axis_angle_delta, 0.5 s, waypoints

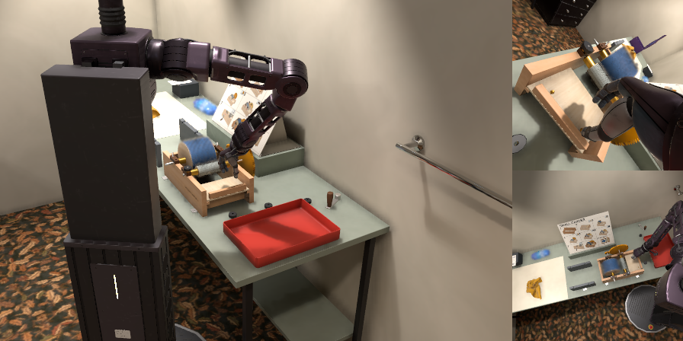R 278 -271 131, 10 -9 -99, 69 72 0, 43, tips 12 12 105, 20 67 105, 5 67 105, -8 34 55, -18 33 50. Base. Camera -1276 -477 963, 88 7 -47, 8 -100 1

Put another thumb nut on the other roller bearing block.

position: -3.0 -7.5 6.4; rotation: -0.14 -0.21 0.97 2.2; gripper: 4.9; thumb: 0.0 -0.4 0.0; index: 0.0 0.3 0.0; middle: 0.0 0.3 0.0; ring: 0.0 0.0 0.0; little: 0.0 0.0 0.0
base: 0.0 0.0 0.0
